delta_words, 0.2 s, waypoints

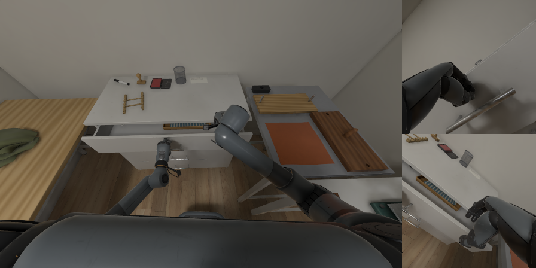R 84 508 382, 1 100 0, -6 0 100, 46, tips 17 15 124, 26 78 124, 6 78 124, -13 40 66. L -187 672 408, -3 57 82, 2 82 -57, 0, tips 16 -39 123, 24 -50 124, 6 -48 123, -13 -42 61. Base. Head 2 55. Camera 1464, 0 82 58, 100 0 0

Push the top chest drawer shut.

R down 1 away 1 tipaway 0 close 1t500500500i500499500m500499500r500500499 L left 2 away 42 tipaway 0t500497499i500500500m500498501r500500500 B500500500
